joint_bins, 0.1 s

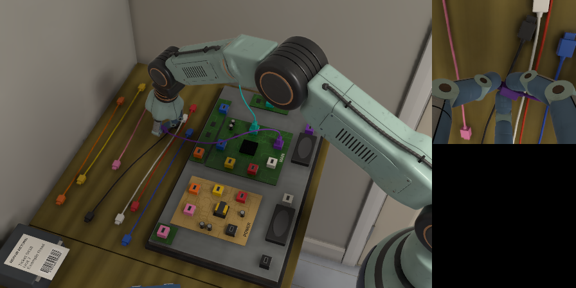R joints 20 60 59 -2 42 -169, 661 -258 873, 20 -13 -97, -84 48 -24, 9, tips 0 -12 145, 9 6 145, -13 7 146. Torso joints 306. Base. Camera 223 588 1907, 21 -61 -76, -95 -33 0

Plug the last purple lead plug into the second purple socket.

128 132 125 128 127 127 0 128 128 128 128 128 128 128 128 128 128 128 128 128
